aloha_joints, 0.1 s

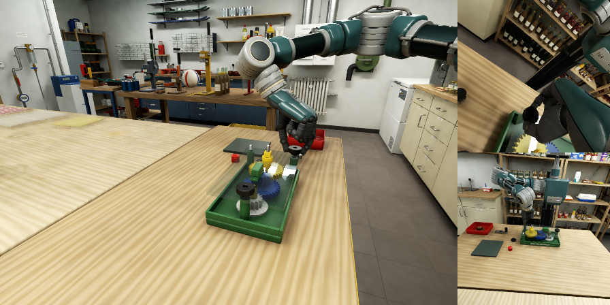R joints 109 47 -115 94 129 -104 -133, 437 -210 91, 0 0 -100, -100 6 0, 13, tips 16 27 124, 15 65 125, 7 45 62, -10 43 56, -22 42 51. Torso joints 654. Base. Camera 383 331 290, 35 -86 -37, -93 -38 -1
[1.902, 0.813, -2.003, 1.640, 2.249, -1.818, -2.317, 0.13, 0.016, 0.027, 0.124, 0.015, 0.065, 0.125, 0.007, 0.045, 0.062, -0.010, 0.043, 0.056, -0.022, 0.042, 0.051, 0.654, 0.000, 0.000, 0.000]

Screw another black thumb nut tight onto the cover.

[1.922, 0.936, -2.023, 1.660, 2.366, -1.615, -1.957, 0.00, 0.017, 0.049, 0.118, 0.018, 0.046, 0.119, 0.007, 0.045, 0.062, -0.010, 0.044, 0.055, -0.021, 0.041, 0.051, 0.655, 0.000, 0.000, 0.001]
